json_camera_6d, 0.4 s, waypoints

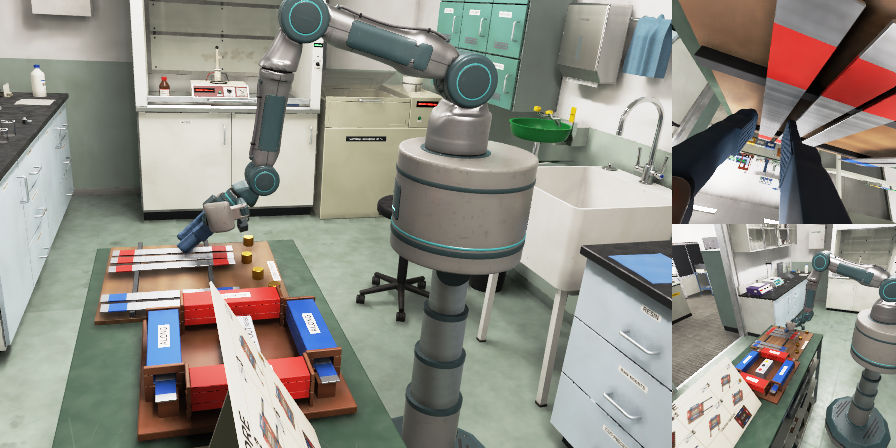R -363 53 1428, -75 66 2, 29 35 -89, 34. Base. Camera 1492, 6 -94 -35
{"arm": {"position": [-0.363, 0.053, 1.428], "rotation": [0.598, 0.662, 0.451, 0.288, 0.348, -0.892], "gripper": 0.034}, "base": [0.000, 0.000, 0.000]}

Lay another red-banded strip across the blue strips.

{"arm": {"position": [-0.364, 0.056, 1.437], "rotation": [0.598, 0.661, 0.453, 0.290, 0.349, -0.891], "gripper": 0.034}, "base": [0.000, 0.000, 0.000]}
